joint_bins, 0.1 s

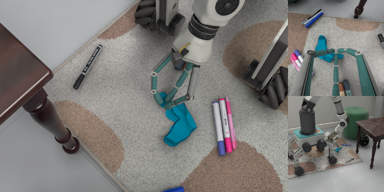R joints 54 11 -132 65 -16 -65 -100, 390 -12 57, 55 -1 -84, -43 -86 -27, 11, tips 0 -12 199, 10 5 200, -11 6 200. Torso joints 32. Base. Camera 662 149 916, -27 -23 -93, -60 80 -2

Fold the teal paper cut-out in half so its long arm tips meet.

126 126 127 122 125 128 132 17 128 128 128 128 128 128 128 128 128 128 128 128 128
